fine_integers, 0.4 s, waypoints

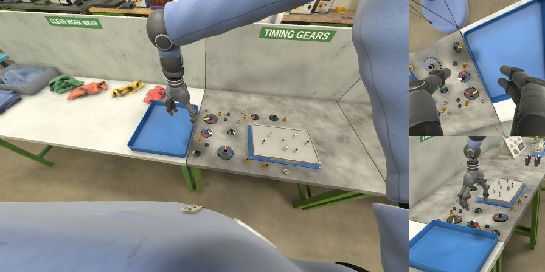R 528 295 221, 0 0 -100, 25 97 0, 105, tips 0 -68 177, 15 60 178, -15 60 178. Base. Camera 125 25 707, 55 21 -81, 35 -93 0
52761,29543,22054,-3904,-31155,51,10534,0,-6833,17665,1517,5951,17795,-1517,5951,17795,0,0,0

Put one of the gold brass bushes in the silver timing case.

54282,26042,15493,-7073,-30562,60,7400,0,-5426,17669,1517,4016,17798,-1517,4016,17798,-3,19,2
